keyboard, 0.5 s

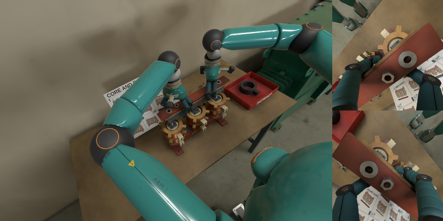R 128 509 501, 4 100 -3, -20 -2 -98, 50, tips 0 -34 145, 12 23 147, -12 43 147. L -30 509 403, 2 100 -6, -96 4 26, 52, tips 0 38 145, 12 -20 147, -12 -42 147. Base. Camera 755, -12 77 63, 99 16 0

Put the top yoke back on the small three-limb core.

R> a1 f13 w1 x15 L> f12 x16
